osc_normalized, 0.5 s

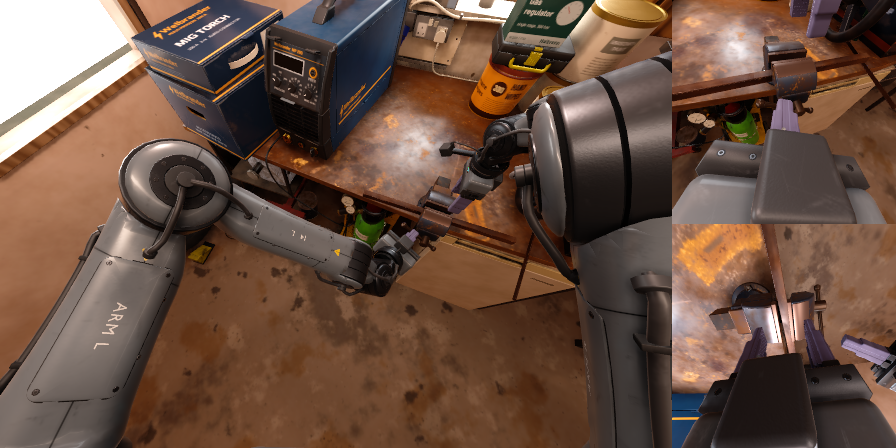R 562 -312 181, 0 0 -100, -94 34 0, 55. L 477 -198 125, 66 -62 -43, -71 -70 -8, 0. Base. Camera 223 2 682, 46 1 -89, 3 -100 0

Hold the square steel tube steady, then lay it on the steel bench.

[-0.058, -0.158, -0.097, 0.000, 0.000, 0.000, -0.17, 0.034, -0.037, -0.021, 0.000, 0.000, 0.000, 1.00, 0.000, 0.000, 0.000]
